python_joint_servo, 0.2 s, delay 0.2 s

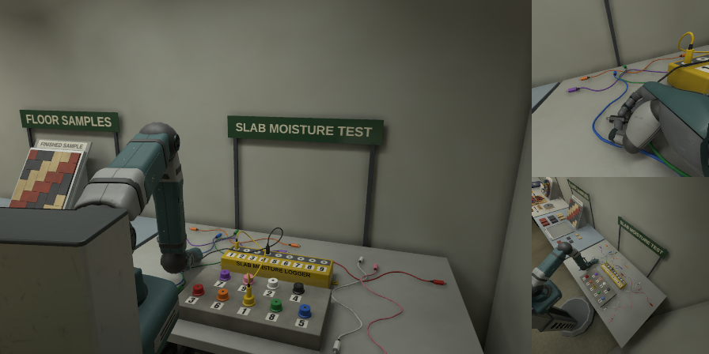R joints -4 65 110 -56 65, 648 74 3, 53 58 -62, 74 -68 0, 2, tips 18 33 106, 18 58 108, 7 44 67. Torso joints 729. Base. Camera -420 -315 597, 96 9 -25, 9 -100 0
arm.servo_j([-0.063, 1.137, 1.926, -0.977, 1.132])
arm.gripper.move(0.002)
arm.move_thumb(0.018, 0.033, 0.106)
arm.move_index(0.018, 0.058, 0.108)
arm.move_middle(0.007, 0.044, 0.067)
torso.move(0.729)
base.move(0.000, 0.000, 0.000)

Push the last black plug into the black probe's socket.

arm.servo_j([-0.064, 1.137, 1.926, -0.976, 1.130])
arm.gripper.move(0.000)
arm.move_thumb(0.021, 0.058, 0.089)
arm.move_index(0.024, 0.032, 0.090)
arm.move_middle(0.007, 0.044, 0.065)
